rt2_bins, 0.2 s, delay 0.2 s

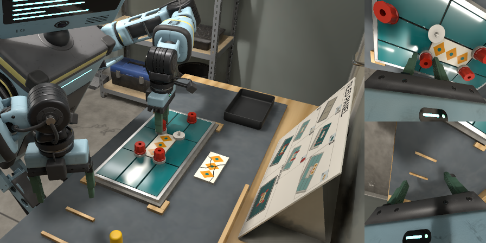R 442 -344 123, 1 0 -100, 82 58 1, 90. L 449 58 61, 0 0 -100, 15 -99 0, 39. Base. Camera 873 -727 666, -34 76 -55, 90 44 4

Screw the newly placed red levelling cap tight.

0 128 128 128 128 128 128 45 128 128 128 128 128 203 254 128 128 128
